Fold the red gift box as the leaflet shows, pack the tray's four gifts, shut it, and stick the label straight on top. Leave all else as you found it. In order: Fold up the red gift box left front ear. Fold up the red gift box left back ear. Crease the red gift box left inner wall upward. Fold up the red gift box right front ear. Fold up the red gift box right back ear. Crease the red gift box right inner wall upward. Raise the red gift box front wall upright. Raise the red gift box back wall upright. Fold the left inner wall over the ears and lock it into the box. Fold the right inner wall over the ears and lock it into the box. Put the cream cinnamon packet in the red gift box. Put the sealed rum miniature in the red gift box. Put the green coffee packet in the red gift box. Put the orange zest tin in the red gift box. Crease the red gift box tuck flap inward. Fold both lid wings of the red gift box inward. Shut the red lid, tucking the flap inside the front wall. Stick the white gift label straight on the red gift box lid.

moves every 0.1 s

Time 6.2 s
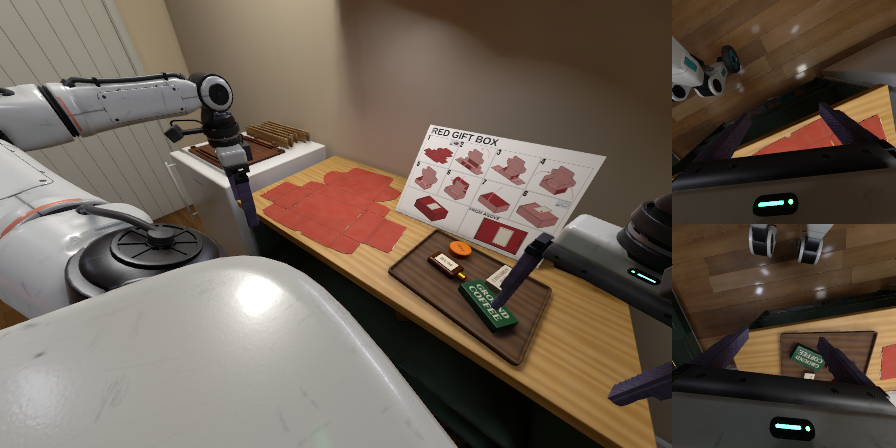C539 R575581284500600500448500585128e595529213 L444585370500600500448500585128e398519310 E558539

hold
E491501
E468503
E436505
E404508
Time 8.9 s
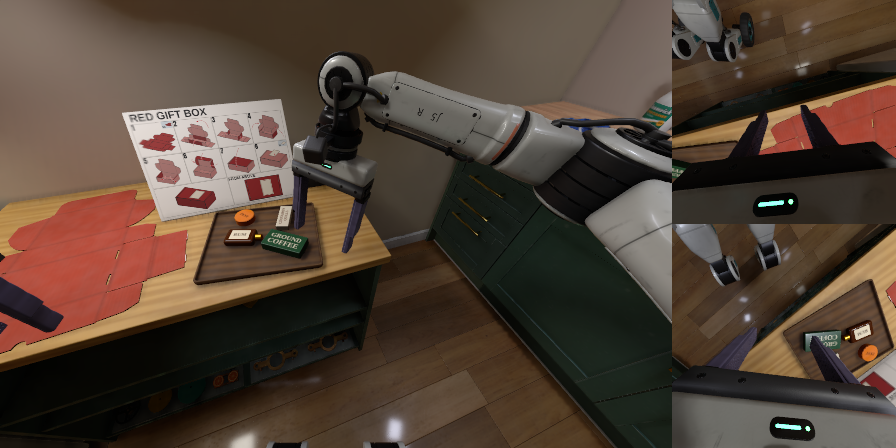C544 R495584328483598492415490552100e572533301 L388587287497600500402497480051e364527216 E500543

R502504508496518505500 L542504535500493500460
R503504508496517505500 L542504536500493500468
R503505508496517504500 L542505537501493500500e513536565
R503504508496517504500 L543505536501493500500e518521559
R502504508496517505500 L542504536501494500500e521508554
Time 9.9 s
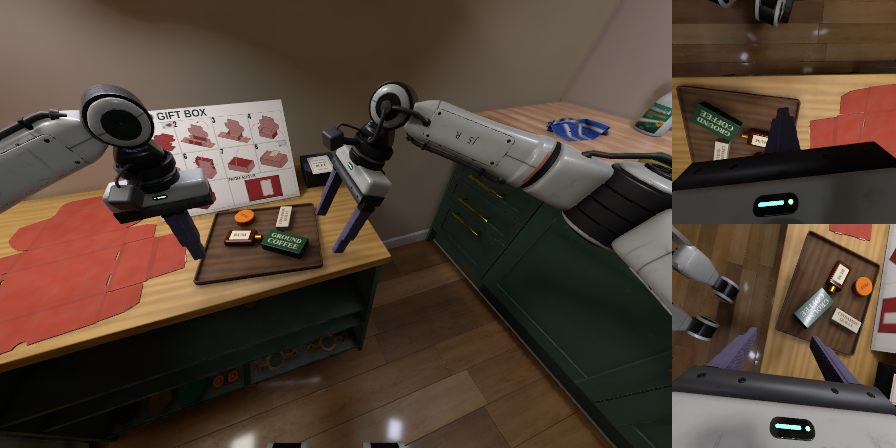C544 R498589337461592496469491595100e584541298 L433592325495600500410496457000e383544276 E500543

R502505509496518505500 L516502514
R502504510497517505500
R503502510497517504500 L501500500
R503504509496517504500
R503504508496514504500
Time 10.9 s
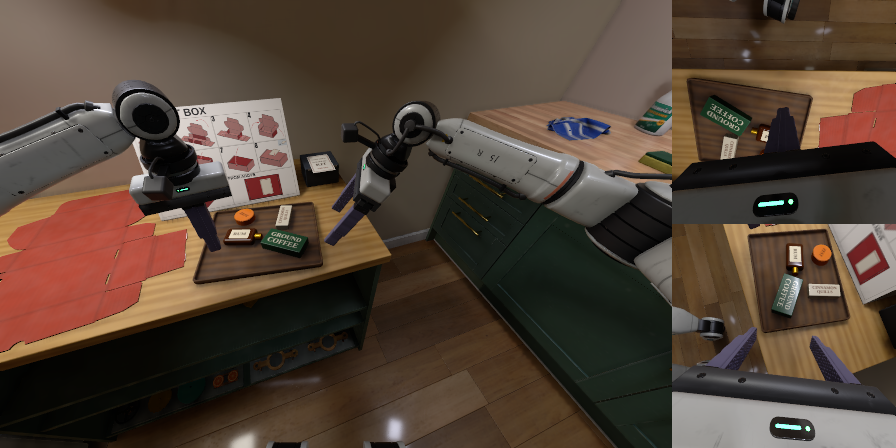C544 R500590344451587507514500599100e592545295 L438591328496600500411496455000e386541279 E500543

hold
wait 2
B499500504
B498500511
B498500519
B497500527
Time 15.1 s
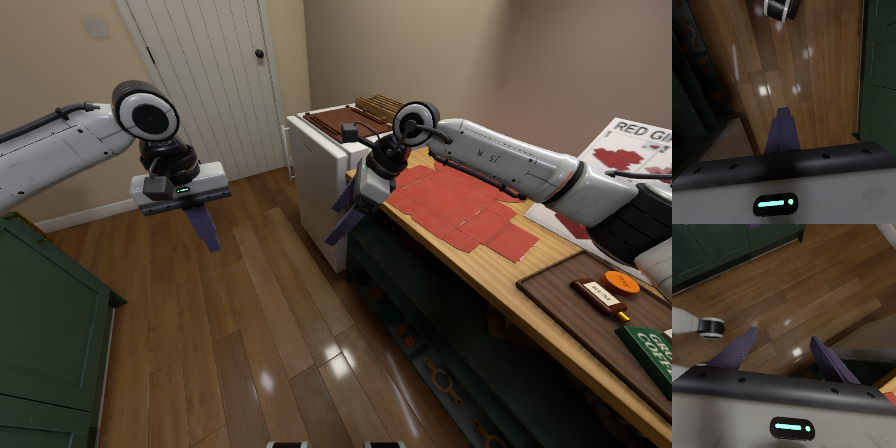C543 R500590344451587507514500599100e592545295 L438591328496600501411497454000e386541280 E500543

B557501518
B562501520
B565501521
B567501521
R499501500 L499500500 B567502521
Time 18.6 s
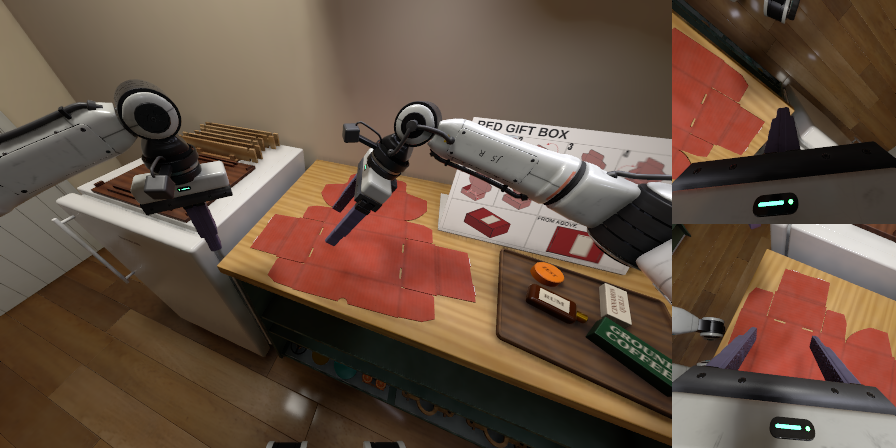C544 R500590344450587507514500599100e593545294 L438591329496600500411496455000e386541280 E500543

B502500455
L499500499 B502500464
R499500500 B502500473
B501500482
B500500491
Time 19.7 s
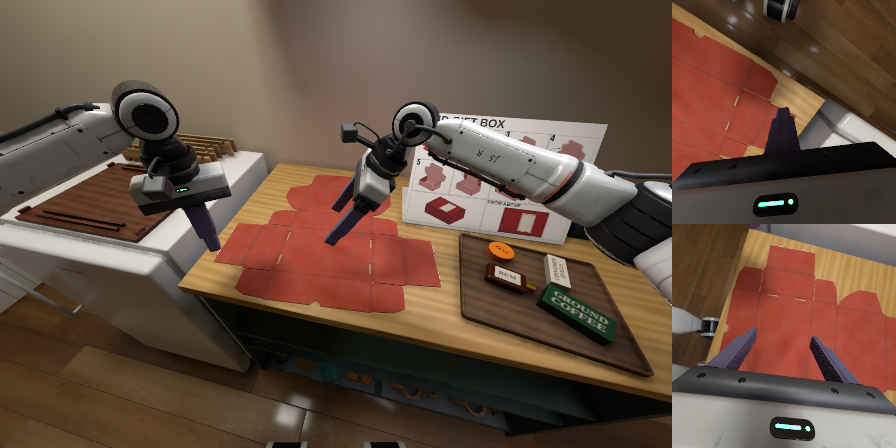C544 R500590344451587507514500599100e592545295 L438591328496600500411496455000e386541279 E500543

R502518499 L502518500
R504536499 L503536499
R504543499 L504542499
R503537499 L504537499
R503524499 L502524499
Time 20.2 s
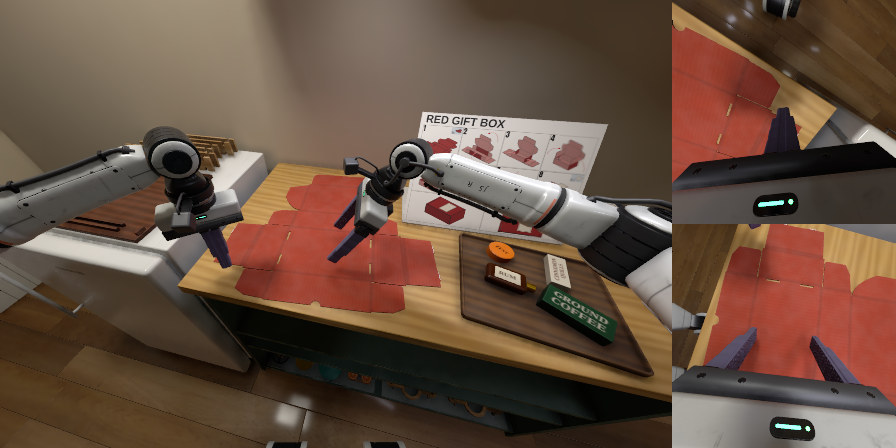C544 R501607343451587507513500599100e594553293 L439607328496600500411496455000e386548278 E500543

R502509500 L501510500
hold
R500500500
L500499500500499500500
hold
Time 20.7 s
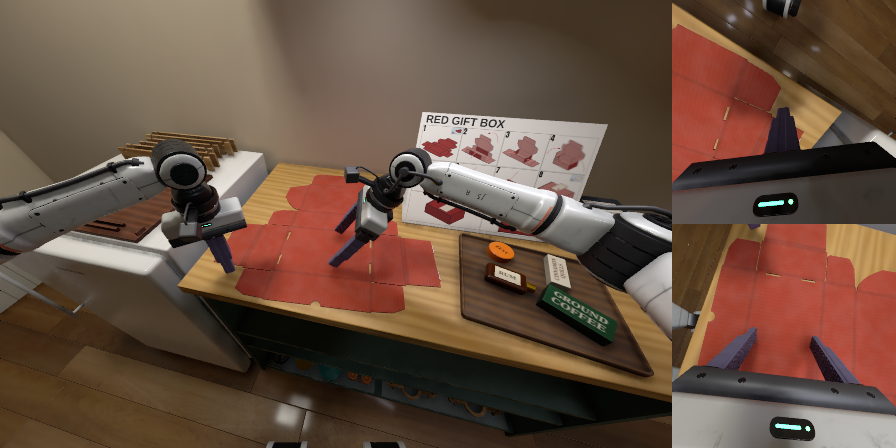C544 R502609344451587507514500599100e594554292 L440610328496600500411496454000e386549278 E500543

hold
R500507500 L500500500
R500514500 L500502500
R500517500 L500512500
R500515500 L501520499
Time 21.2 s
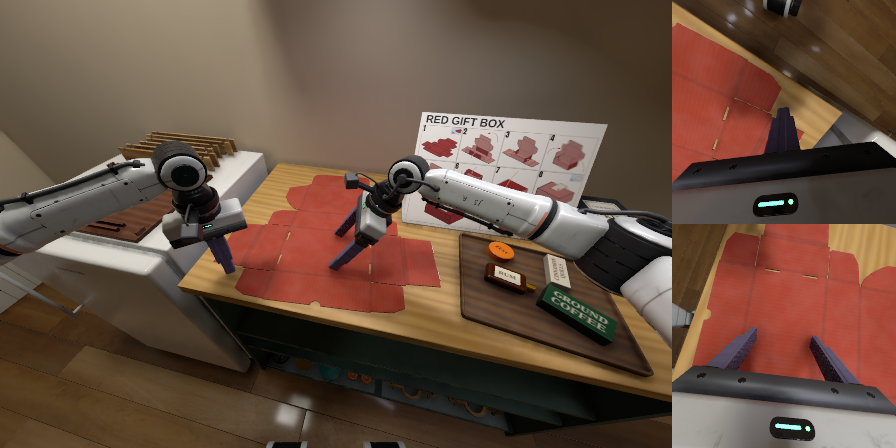C544 R502613344450586507514500599100e594556292 L440612328496600500411496454000e386550278 E500544

R500515500 L506515499
L511506500
L512503500
L509502500
L507498500
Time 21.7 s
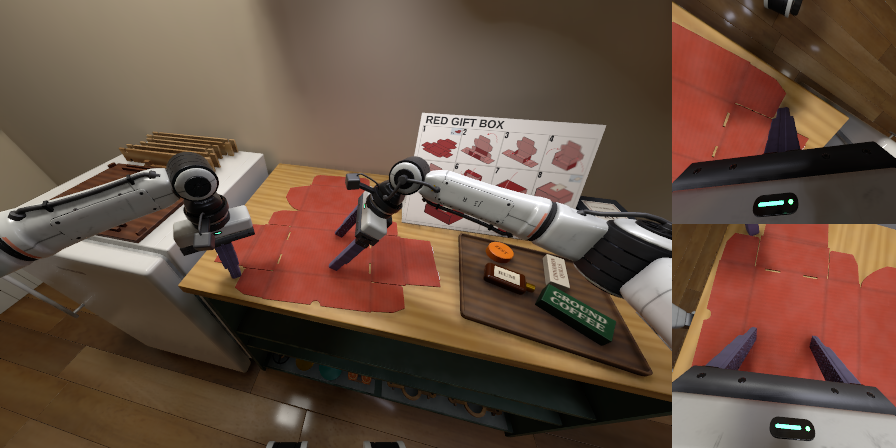C543 R502613344450586507514500599100e594556293 L442615328495600501412495454000e388552280 E500543

L507494500
hold
L506498500
hold
hold
L508493499
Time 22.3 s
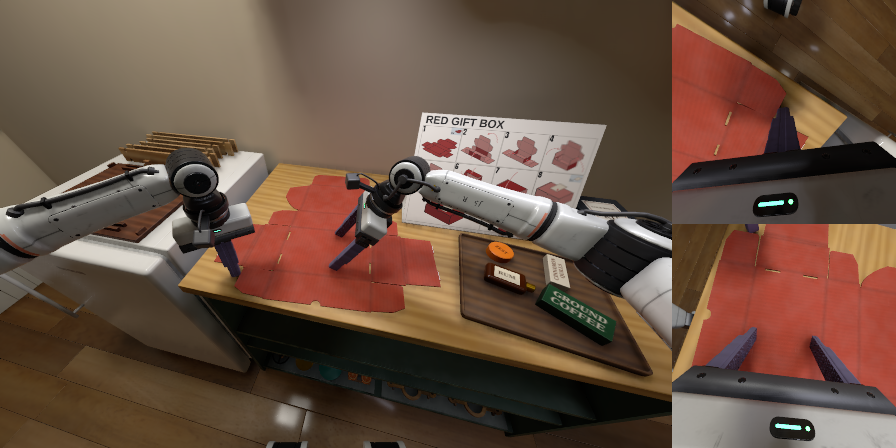C543 R502613344450586507514500599100e594556292 L442613328494600501412495454000e388551280 E500543

L509487499e501491503
L511485499
L512485499
L515484498
L518484498
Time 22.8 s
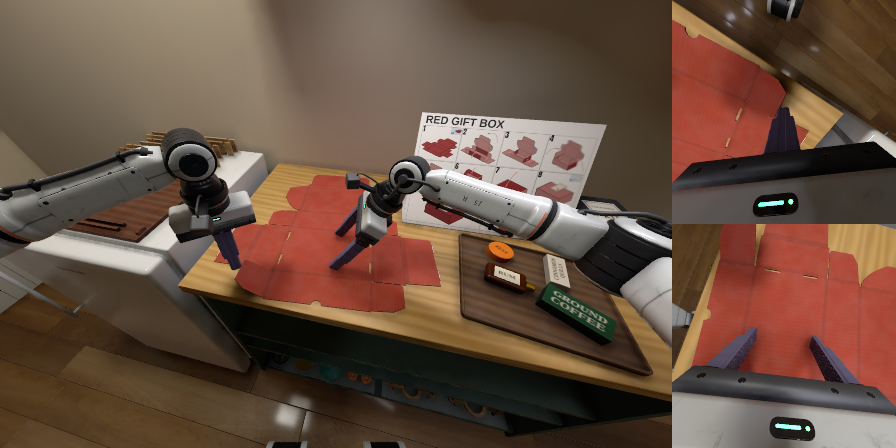C543 R502612344450586507513500599100e594556293 L445604327494600501412495453000e389547283 E500543

L523486497499501496500
L529489497499500494500
L535497496498500490500
L536501497498500488500
L535508497498500486500
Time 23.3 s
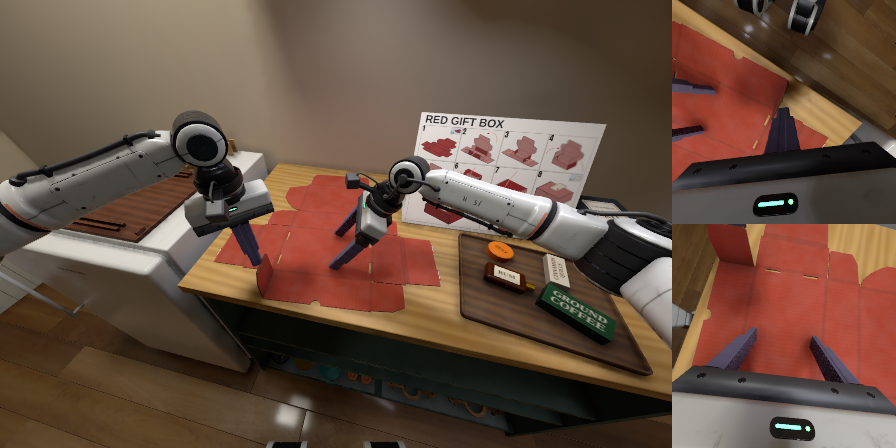C543 R502612344450586507513500599100e594556293 L461599325507600499411505454000e394547286 E500543

L533515497498500486500
L527520498498500487500
L521522499499500489500
L513519499499500491500
L507513500499500495500
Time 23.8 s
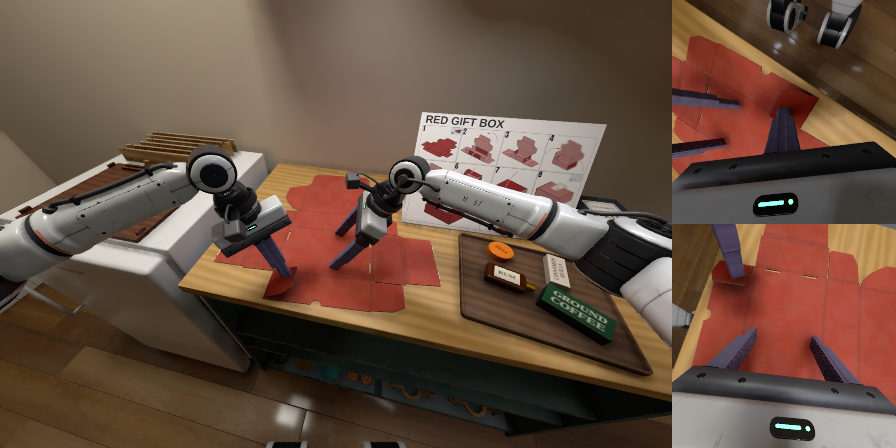C543 R502612344450586507513500599100e594556292 L474609323528596496415523454000e394556284 E500543

L499495501500500502500
L492478502501500508500
L479471504501500512500e502474508
L468474505501500514500e498474504
L463482506501500513500
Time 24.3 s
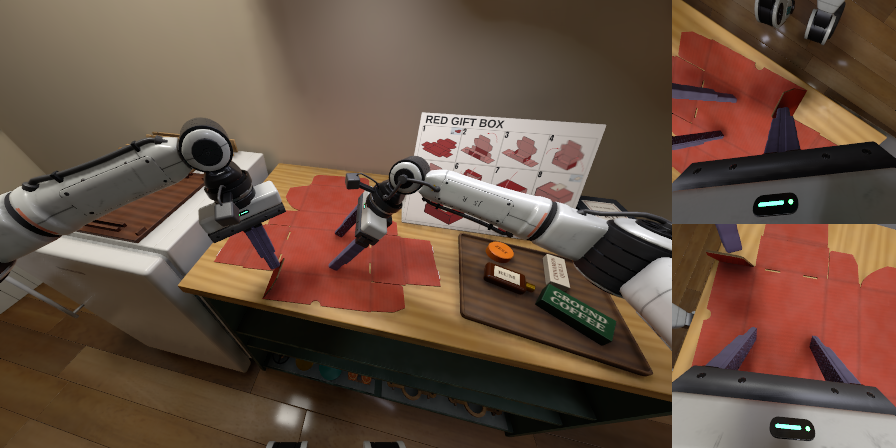C543 R502613344450586507513500599100e594556292 L466599324514599498412512454000e394548287 E500543

L464490506501500512500
L471494506501500509500
L479496506501500506500
L487502516
L492508529501500502500
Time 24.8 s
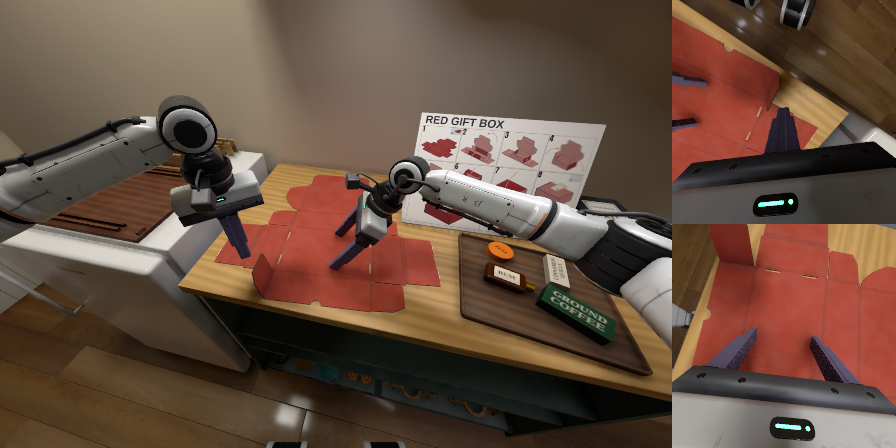C543 R502613344450586507513500599100e594556293 L453595328500600501411500454000e393544286 E500543

L495513539501500501500
L494516546502500501500
L493517549
L493516549503500501500
L493516549e525499514
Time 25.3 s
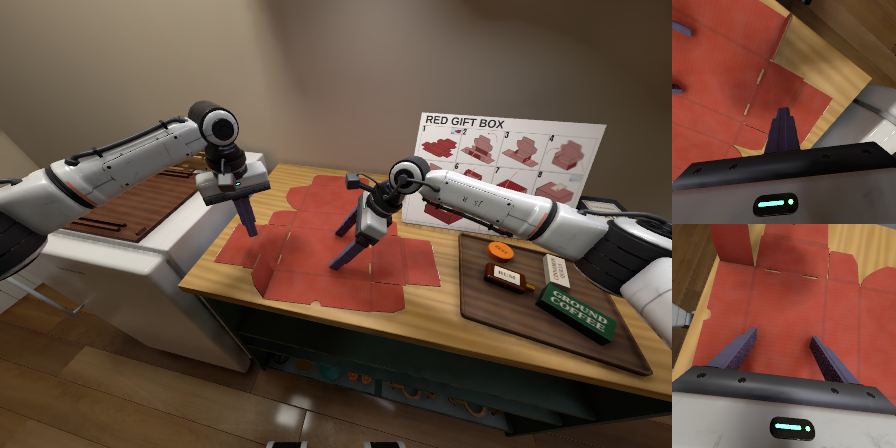C543 R502613344450586507513500599100e594556292 L449603352498600503411500454000e403546293 E500543

L493517549503500501500e529497515
L493516549503500501500
L494516546503500501500
L497518535
L501520521
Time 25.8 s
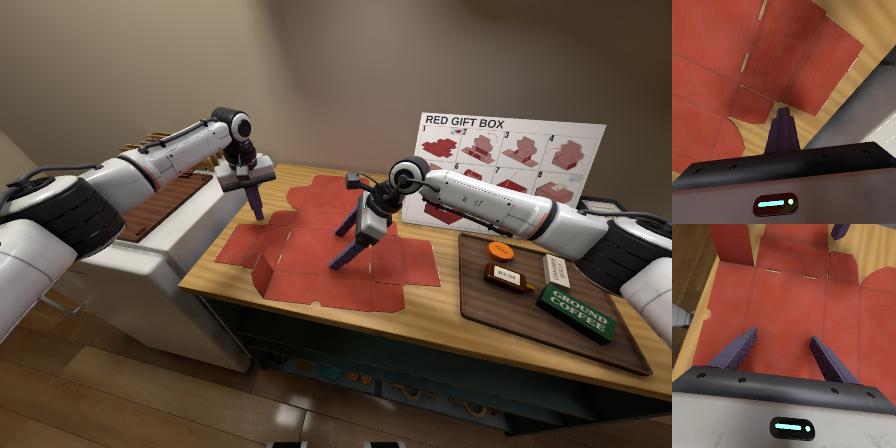C543 R502613344450586507513500599100e594556292 L446610373497600505411500453000e423545300 E500543

L506515510502500500500
L511507504
L510501501
L507499501
L506496501
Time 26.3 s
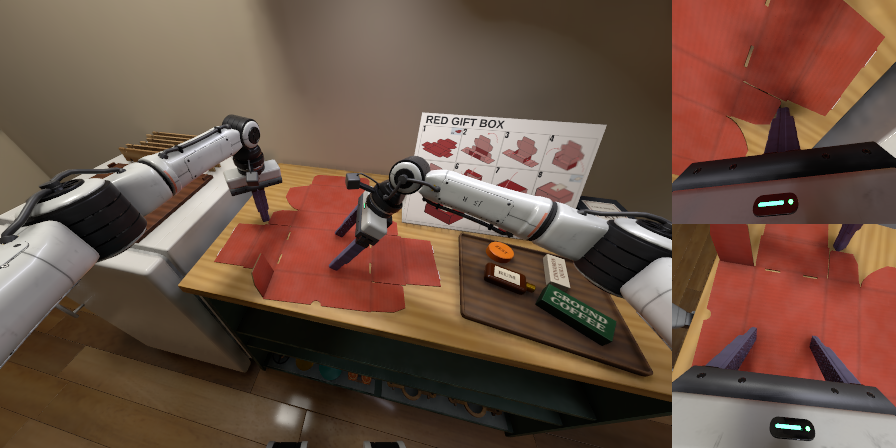C543 R502613344450586507513500599100e594556292 L449614377496600507412500453000e427547301 E500543

L506493501
L506494501500501499500
hold
hold
hold
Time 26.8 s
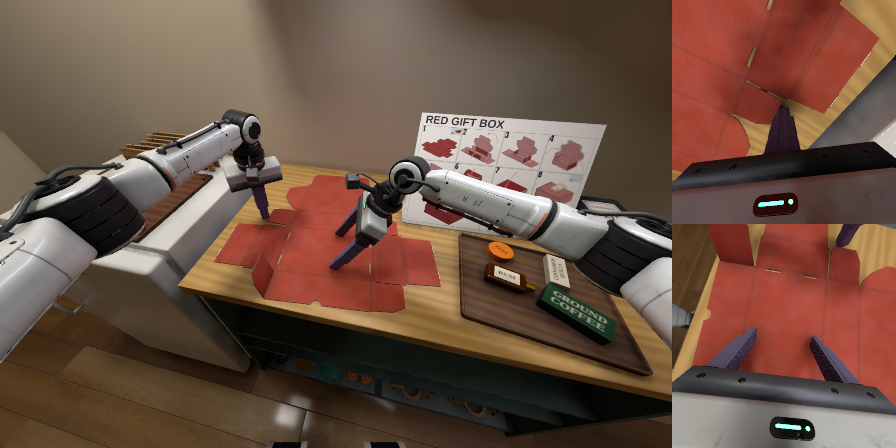C543 R502613344450586507513500599100e594556292 L449612377495600508411499454000e427545301 E500543

L507497501
L509492500
L511487500
L513486500
L516485500
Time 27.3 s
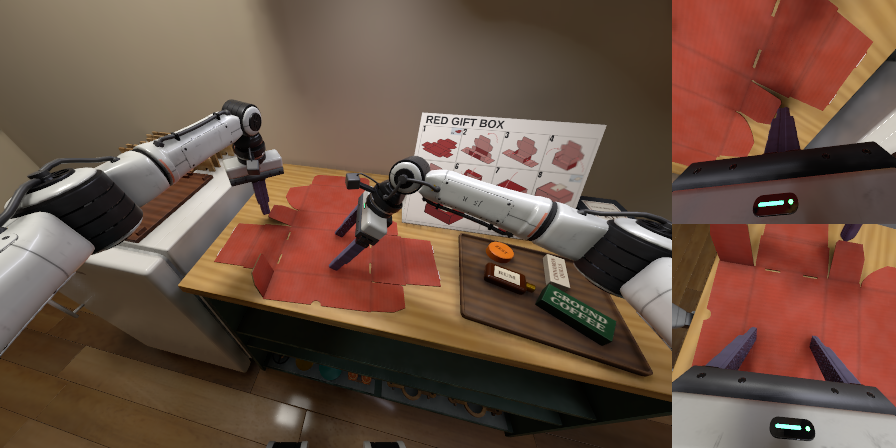C543 R502613344450586507513500599100e594556293 L451606376495600508412499453000e428543301 E500543

L519485499
L524486499499501496500
L529490498499501494500
L535497497499501490500
L537504497498501488500
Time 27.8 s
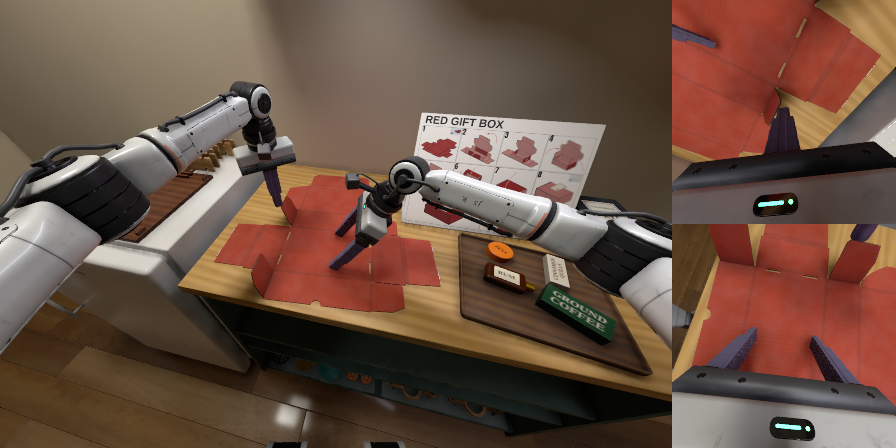C543 R502613344450586507513500599100e594556292 L463599375503600507411506454000e431540302 E500543

L536510497498501486500e503506501
L534516497498501486500
L527520498498500487500
L521522499498500489500
L514520500499501492500
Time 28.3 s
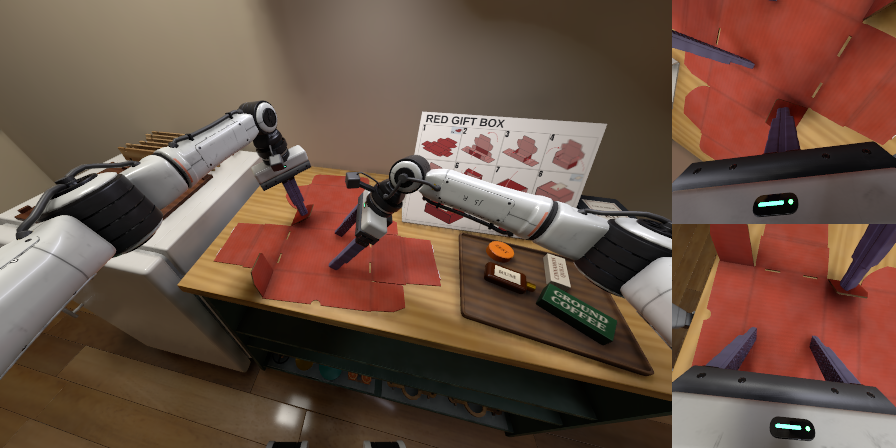C543 R502612344450586507513500599100e594556292 L480606373526596503414525455000e433546302 E500543

L508514500500501495500
L499495501500500501500
L491478503500499508500
L479472504501499512500
L468475505502499514500
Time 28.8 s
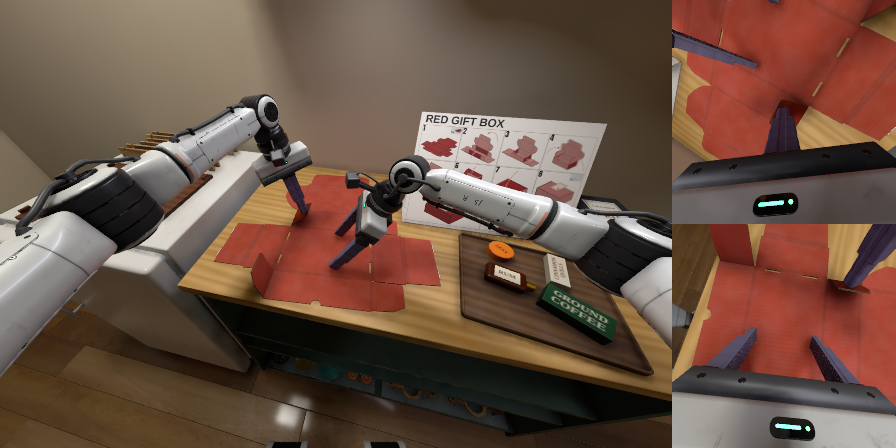C543 R502612344450586507513500599100e594556293 L477601373520598504413520455000e433543302 E500543

L462483506502499514500
L464490506501499512500
L471494505500499509500
L478496502500500505500
L477503495499500503500
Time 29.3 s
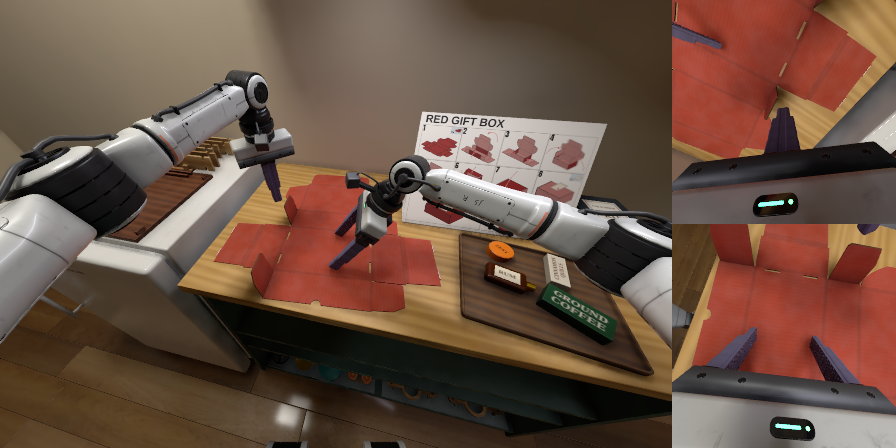C543 R502612344450586507513500599100e594556292 L460594375501600507411504454000e430537302 E500543

L471511488e466506494
L464518483498500501500e457508489
L458520479498500501500e455512486
L456521478497500502500e459513483
L456520478497500502500
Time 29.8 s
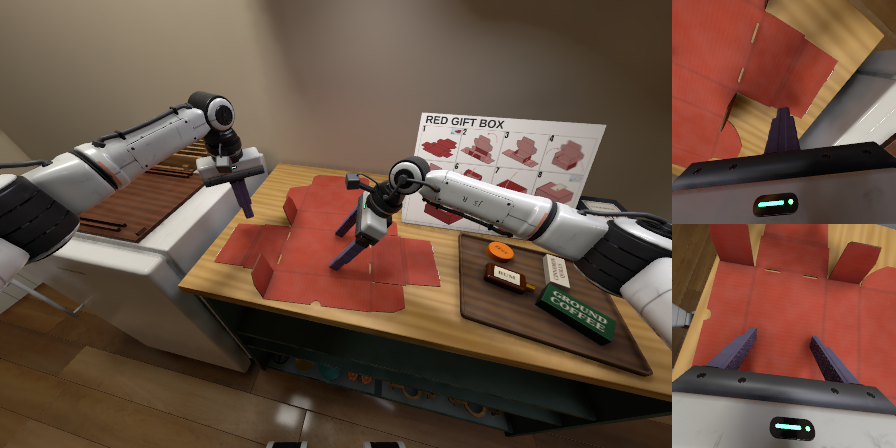C543 R502613344450586507513500599100e594556292 L440603365498600504411500454000e409543296 E500543

L456520478497500501500
L458520479497500501500
L470522485
L486522491
L500515496499500501500
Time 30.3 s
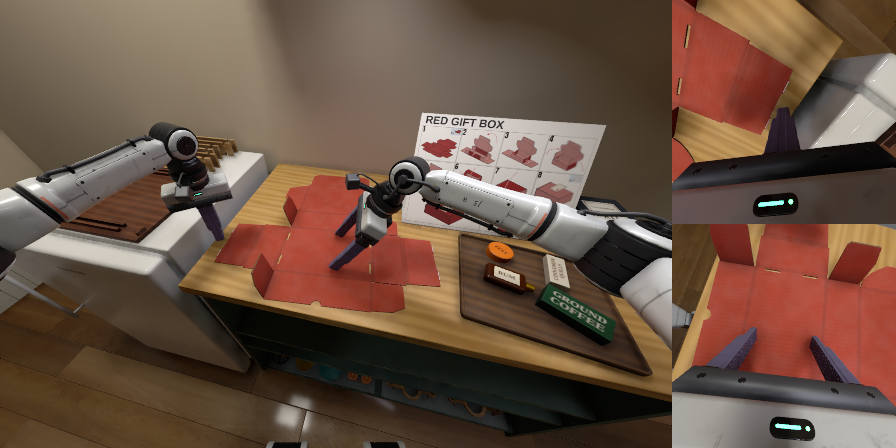C543 R502613344450586507513500599100e594556292 L422614355496600501411497454000e394549286 E500543

L509506499
L510500500
L506498501
L506495501
L506492500
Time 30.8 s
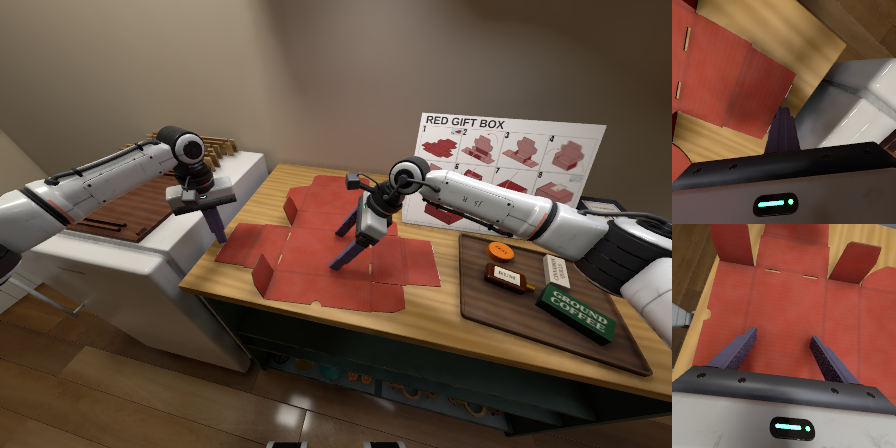C543 R502613344450586507513500599100e594556292 L424614355494600501412495454000e395549287 E500543

hold
L506499500
hold
hold
L509494500
L512487500
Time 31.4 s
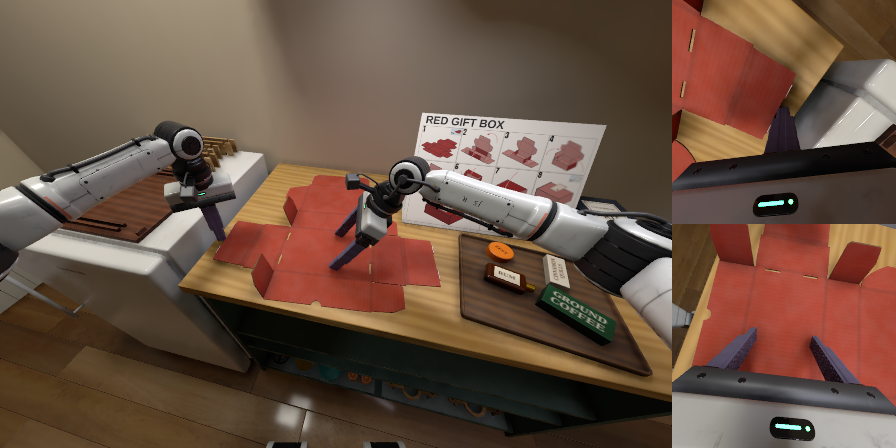C543 R502613344450586507513500599100e594556292 L425611355494600501412495453000e395548287 E500543

L515482499
L518480499e504490504
L522481499499501496500e505489505
L525484498
L525491498499501496500
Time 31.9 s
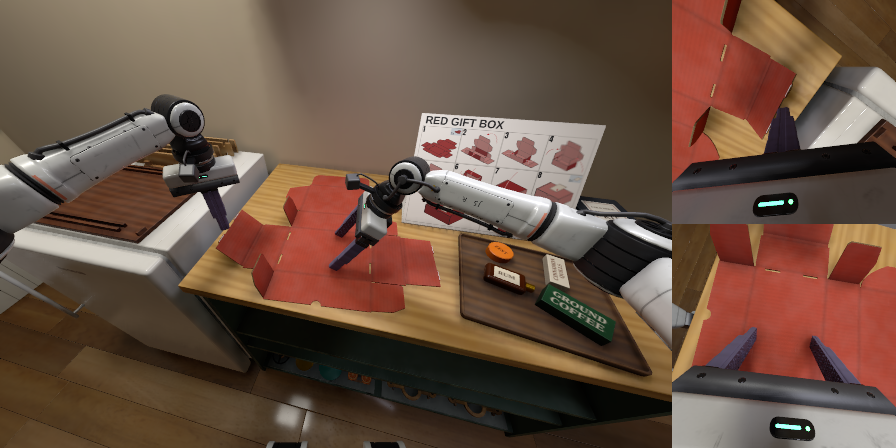C543 R502613344450586507513500599100e594556293 L432600354496600501411497454000e397543289 E500543

L522499499499500496500
L515506500499500497500
L510507500499500497500
L512497500499500496500
L517485499499500495500
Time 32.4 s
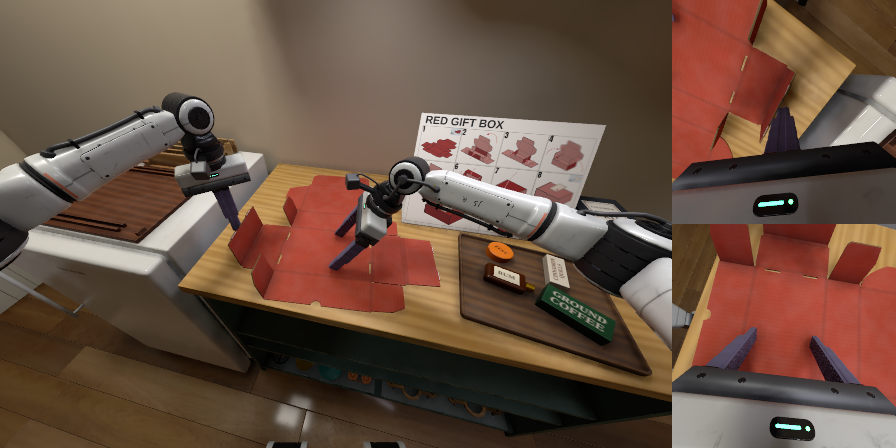C543 R502613344450586507513500599100e594556292 L440599353502600500411501454000e399544290 E500543

L520479499500500494500
L521479499499499494500
L530481497498494492500
L540485495497489490500
L546494494496487489500e509502505
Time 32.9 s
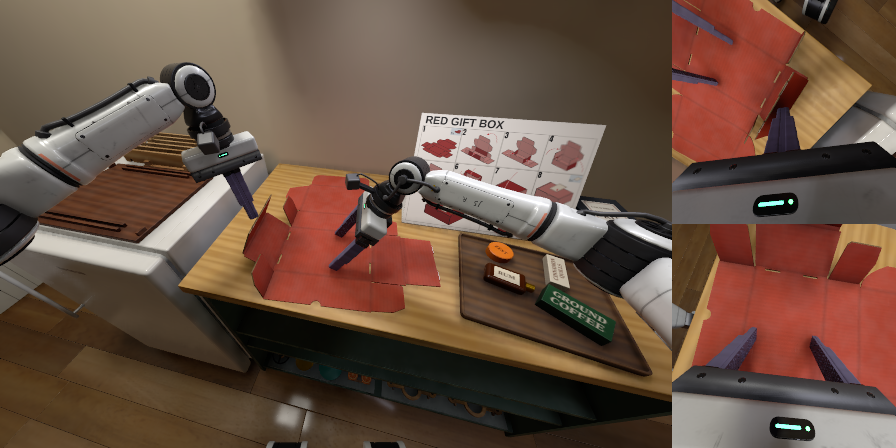C543 R502613344450586507513500599100e594556292 L455588350515599498417512446000e403542293 E500543

L548503494496487488500
L547512494495487488500
L544519494494487489500
L538526494494487490500
L531529495493487491500
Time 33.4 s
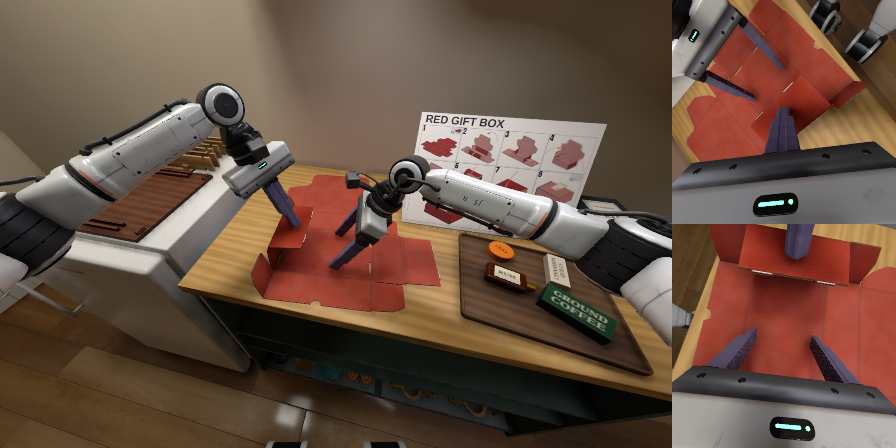C543 R502612344450586507513500599100e594556293 L480593346536593496436521426000e407549294 E500543

L520527495493488494500
L510517497493488498500
L495493499494487504500
L482470501495487508500
L472460502496487511500e498468504
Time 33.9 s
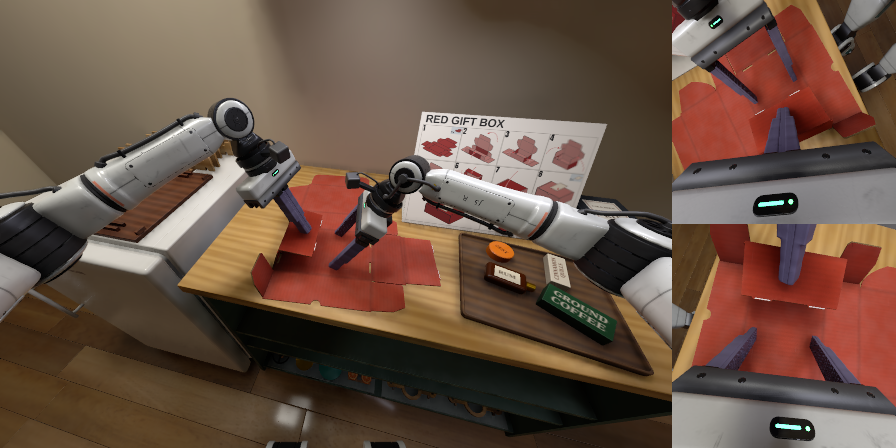C543 R502612344450586507513500599100e594556292 L483593345537593496456513411000e408549295 E500543

L468463503497488512500e497467502
L463468504498488513500
L458474505498489514500
L457478506499489513500e496474498
L461481506499490511500e494473495
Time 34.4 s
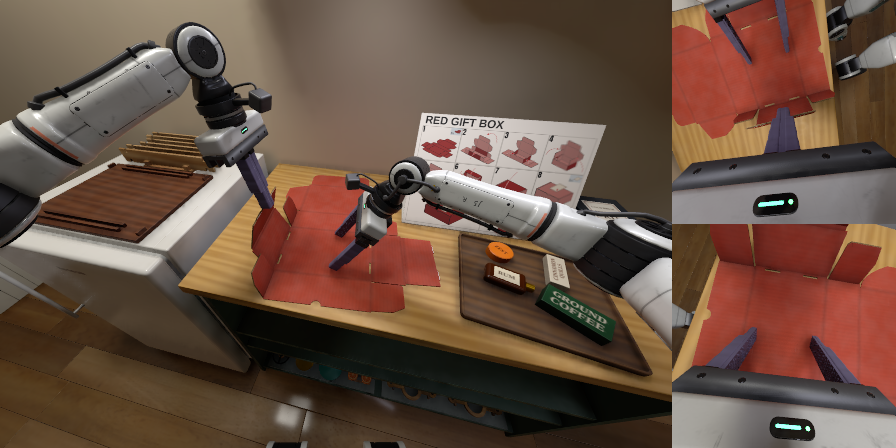C543 R502612344450586507513500599100e594556292 L462576346515599499476502403000e406534294 E500543

L476489503499494507500
L493497502
hold
L500502502500500500500
R500513499500499499460 L502502502500500499540
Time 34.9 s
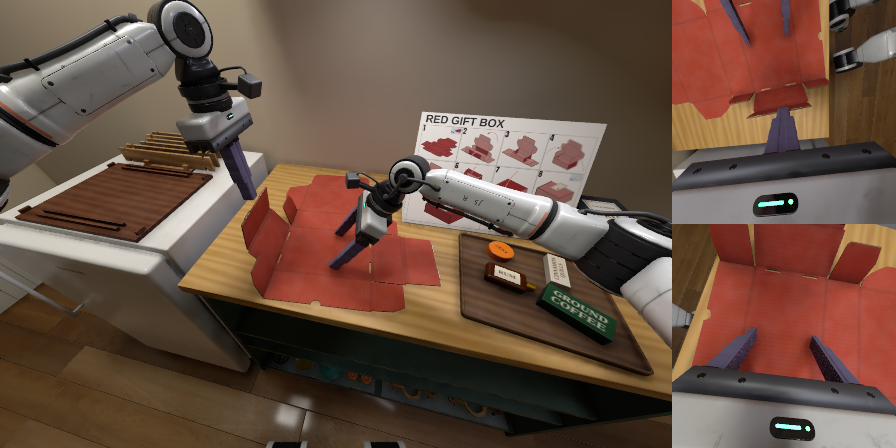C543 R502612344450586507513500599100e594556293 L456572347508600499482500402000e405529294 E500543

R502501498500498498460 L515501502500499497540
R507490495501496496460 L529500502499498494540
R515487489502490494500 L541504501498497491540
R522491483502486492460 L545510499498496488540
R525499481502484491460 L537525499498498488540
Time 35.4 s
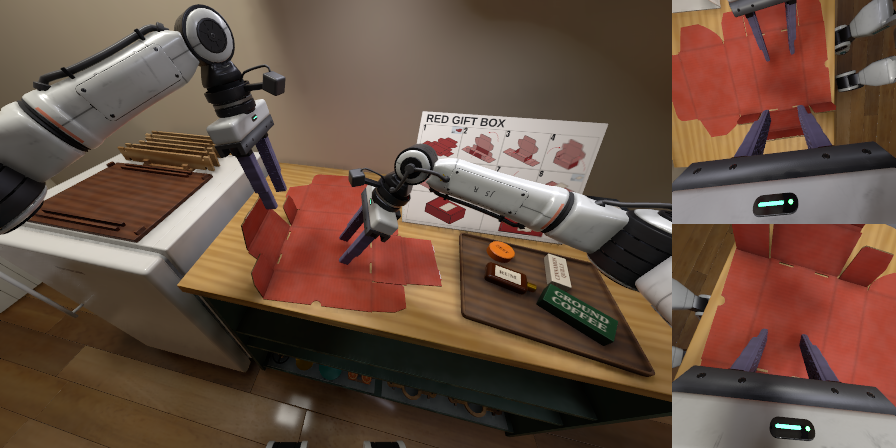C544 R508608339457590503500497600060e596552292 L473574347522598497486500401061e411533296 E500543

R526502482502484491460 L525539499499499489538e494525498
R526503482502484490460 L519545498499499489500
R526502482503484490460 L517545497499500489500
R526503482503484491461 L517546498499500490500
R527503482502484491500 L517544498499500490500
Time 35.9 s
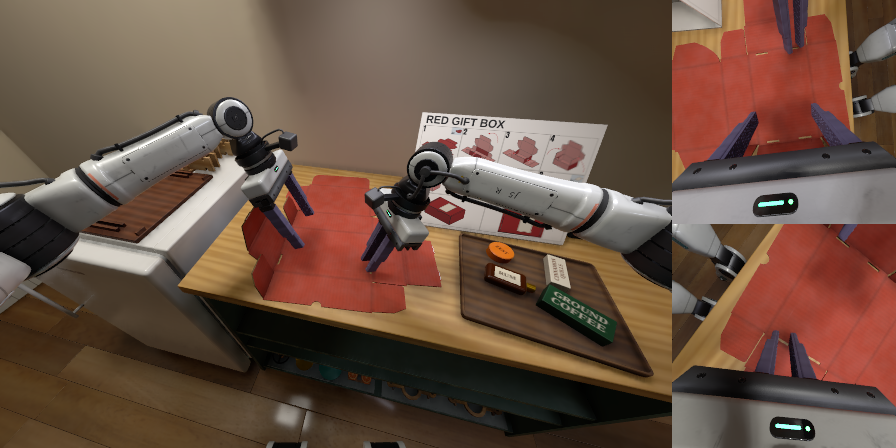C544 R522610329473596497469494595014e603548289 L485598346541591494487500401099e408549294 E500543

R526502482502484490500 L514539499499500491500
R526501483502484490500 L510532499499500493500
R526502483502484490500 L507526499
R526502483502484491500 L503520500
R526501483502484491500 L500512500
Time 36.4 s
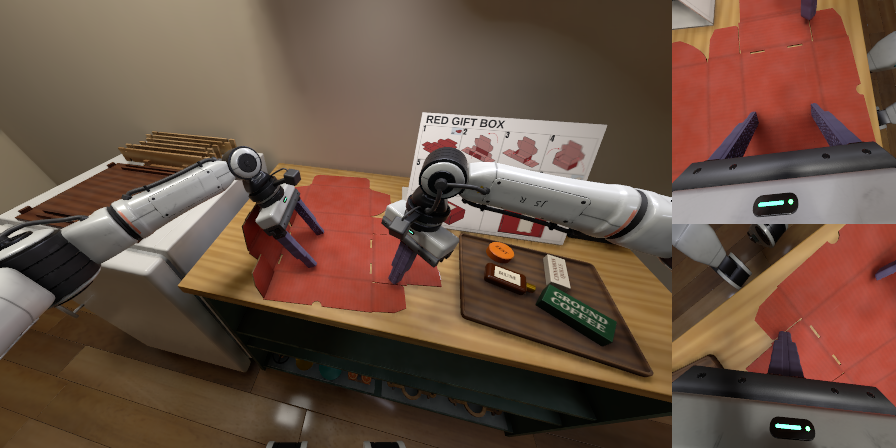C543 R537611319492600497441498581000e608545286 L490613345550586493487500401099e409560292 E500543

R525503484502485491500 L499512499500500501500
R519509489502488492500
R510514493501492494500
R499511498500496497500
R491504501
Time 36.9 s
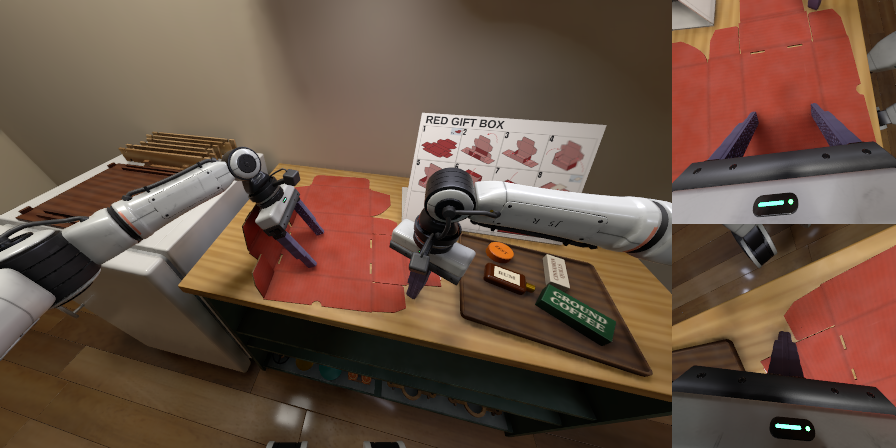C543 R544615314505600500427504568000e610545284 L490613346550586493487500401099e408560292 E500543

R490500502
R492499502
R492495502
R493492502
R494493502
